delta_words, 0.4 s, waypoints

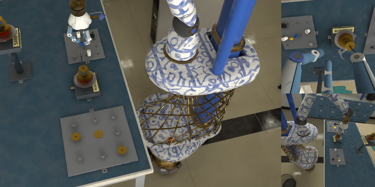R -215 1004 984, -1 100 -1, -33 -1 -94, 23, tips 0 -20 146, 16 9 146, -17 10 145. Base. Camera 2028, 3 82 58, 100 -3 0

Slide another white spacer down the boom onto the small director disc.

R left 3 down 127 away 98 tipaway 1 cw 10 open 4t500498501i503502501m499501501 B500500500
